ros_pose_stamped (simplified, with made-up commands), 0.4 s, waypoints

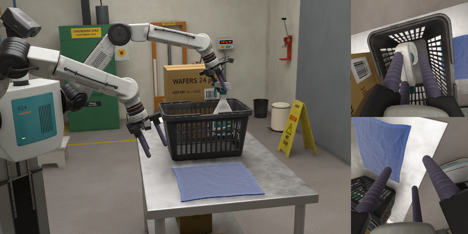R 622 179 185, 25 25 -94, 28 -94 -17, 80. L 602 748 321, 30 30 -91, 70 -71 0, 37. Camera 1529 -862 668, -59 77 -25, 80 60 -3
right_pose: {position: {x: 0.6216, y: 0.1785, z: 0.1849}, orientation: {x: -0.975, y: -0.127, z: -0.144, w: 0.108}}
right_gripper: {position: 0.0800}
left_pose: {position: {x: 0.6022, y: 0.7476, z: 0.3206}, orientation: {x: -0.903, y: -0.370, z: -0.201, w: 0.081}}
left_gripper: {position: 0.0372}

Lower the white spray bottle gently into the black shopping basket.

right_pose: {position: {x: 0.6210, y: 0.1779, z: 0.1855}, orientation: {x: -0.975, y: -0.127, z: -0.144, w: 0.109}}
left_pose: {position: {x: 0.6004, y: 0.7463, z: 0.2764}, orientation: {x: -0.903, y: -0.371, z: -0.200, w: 0.081}}
left_gripper: {position: 0.0003}
